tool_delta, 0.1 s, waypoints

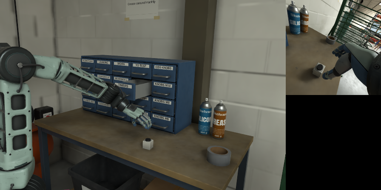R 4 374 1021, 32 92 23, 86 -18 -48, 67, tips 12 -1 105, 17 79 106, 3 79 106, -11 79 102, -24 80 90. Camera 1363, 0 22 98, 100 -2 0

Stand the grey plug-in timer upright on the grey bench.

R498499486500501500499t500500500i500500500m500500500r500501500l500500500
